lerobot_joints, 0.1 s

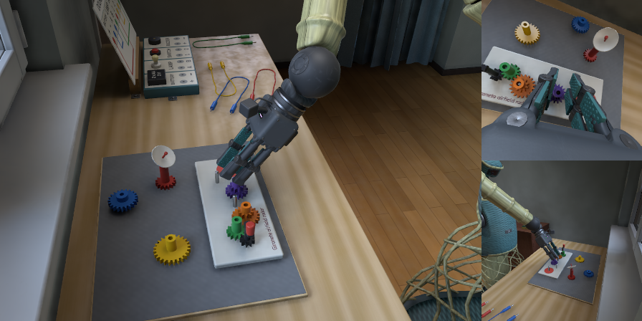R joints 138 24 39 129 62 43 104, 684 -56 86, 60 9 -79, 16 -99 0, 24. Torso joints 498. Camera 701 621 619, -4 -79 -61, -100 4 0
{"j1.pos": 138.0, "j2.pos": 24.5, "j3.pos": 38.8, "j4.pos": 129.0, "j5.pos": 62.3, "j6.pos": 43.3, "j7.pos": 103.8, "grip.pos": 22, "t1.pos": 497.9}

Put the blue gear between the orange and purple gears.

{"j1.pos": 140.3, "j2.pos": 24.5, "j3.pos": 38.8, "j4.pos": 128.2, "j5.pos": 66.3, "j6.pos": 42.2, "j7.pos": 100.6, "grip.pos": 22, "t1.pos": 497.9}
